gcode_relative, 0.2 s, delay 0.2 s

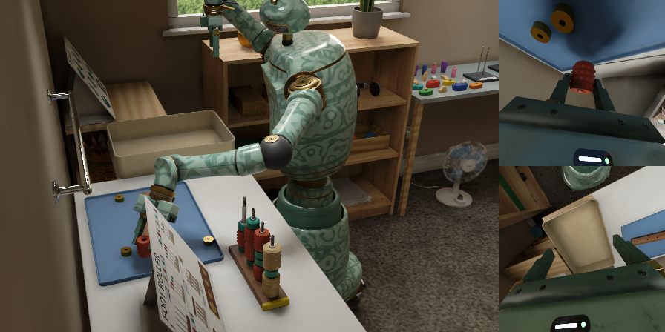R 352 -101 411, 1 0 -100, -1 100 0, 110. L 610 556 79, 39 54 -74, -81 58 0, 42. Base. Camera 522 1743 933, -14 -87 -47, -99 16 1

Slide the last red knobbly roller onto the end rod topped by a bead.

T2 G91 G1 X-34.6 Y-10.0 Z28.7 A0.3 B0.2 C-5.6 S32.3
